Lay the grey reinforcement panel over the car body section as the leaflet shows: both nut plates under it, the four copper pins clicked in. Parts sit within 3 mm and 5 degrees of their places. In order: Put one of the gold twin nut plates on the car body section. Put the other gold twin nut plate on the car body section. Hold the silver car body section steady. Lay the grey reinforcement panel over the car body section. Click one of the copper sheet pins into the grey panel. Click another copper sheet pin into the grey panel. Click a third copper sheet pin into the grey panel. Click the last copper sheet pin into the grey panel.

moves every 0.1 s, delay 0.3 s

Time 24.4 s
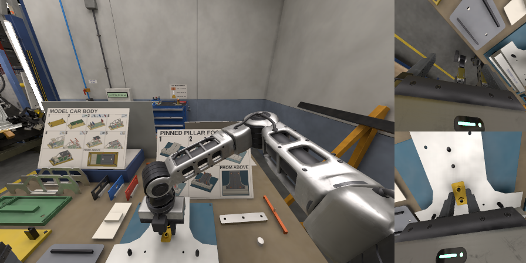C521 R477610314500600510600500497027e542535331 L412584269500600500585500553110e382512206 E467522

hold
R500501501500500500517
hold
hold
R501501500
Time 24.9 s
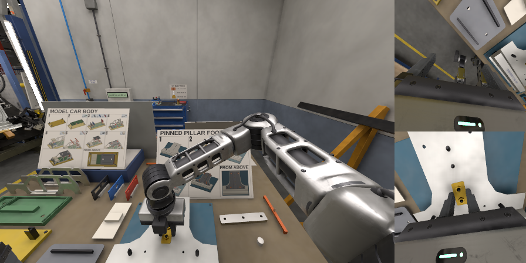C521 R477612314500599510600500497027e542536331 L412584269500600500585500553110e382512206 E467522

R501494500
R501482500
R500468500500499500500
R502457500500498500500e507476496
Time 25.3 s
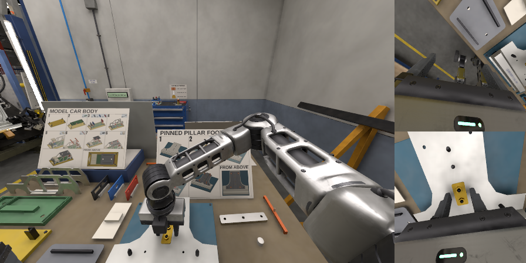C521 R477612314500599510600500497044e542536331 L412584269500600500585500553110e382512206 E467522

R507456503499494500500
R513462506498489499500
R517471507497485499500
R519481508497484499500
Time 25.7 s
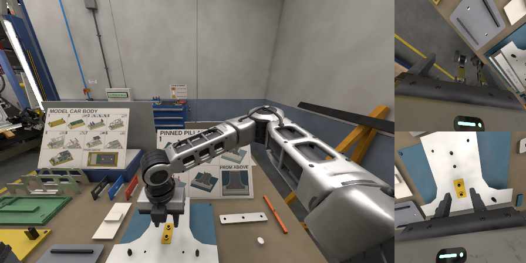C521 R478599314500599510600500499044e545529330 L412584269500600500585500553110e382512206 E467522

R520489508497484499500
R519494509497484499500
R519497509498483499500
R519499508498483499500
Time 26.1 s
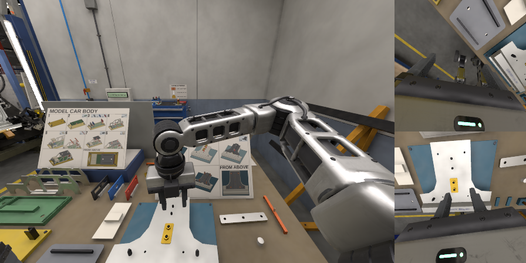C521 R485586317499600506598500519044e555525329 L412584269500600500585500553110e382512206 E467522

R518500507497486499500
R514500506498489499500
R509500504499493499500
hold
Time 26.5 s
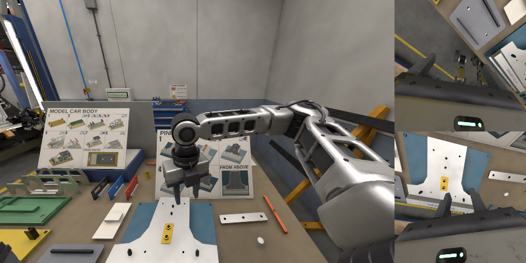C521 R493584320499600502590500543044e565527327 L412584269500600500585500553110e382512206 E467522

hold
R500500500500500500500
hold
hold
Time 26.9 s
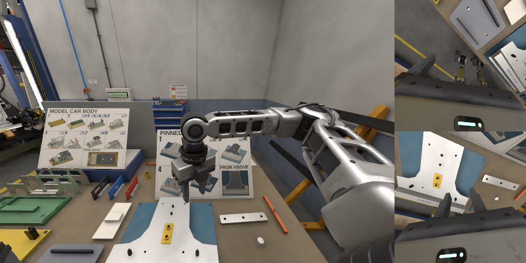C521 R497584322500600500585500553044e570529326 L412584269500600500585500553110e382512206 E467522

B500500502
B500500508
B499500517
B499500527
R499500500 B498500535
B498500543
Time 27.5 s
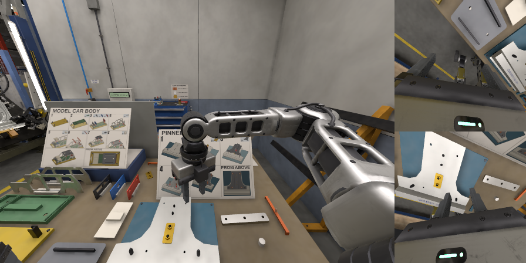C521 R497584322500600500585500553044e570529325 L412584269500600500585500553110e382512206 E467522

L500500499 B498500551
B498500558
R499500499 L499500499 B497500564
R499500499500499500500 B497500569
